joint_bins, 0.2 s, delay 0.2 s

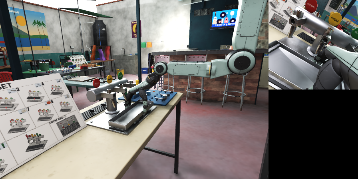R joints -11 -3 95 3 -52 8, 555 130 824, 2 15 -99, 100 7 3, 93, tips 19 0 149, 27 112 150, 6 113 150, -16 113 145. Torso joints 768. Base. Camera 107 826 1149, 53 -81 -25, -84 -54 -4

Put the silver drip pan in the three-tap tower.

128 129 126 131 129 128 173 128 128 128 128 128 128 128 128 128 128 128 128 128 128 128 128
